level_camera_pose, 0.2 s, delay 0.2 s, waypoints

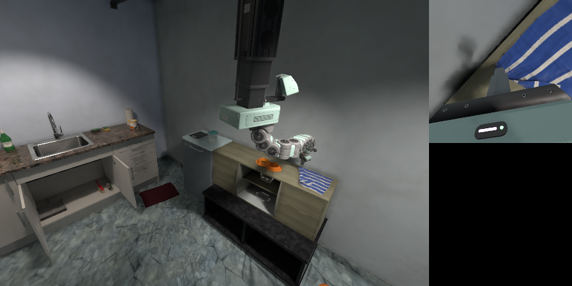R 856 876 1506, 17 92 36, 30 30 -90, 0. Base. Camera 1848, 1 41 91, 100 -3 0
R714719627517592536530530410000 B500500500

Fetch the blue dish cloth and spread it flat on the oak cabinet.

R715717614510595529550521416000
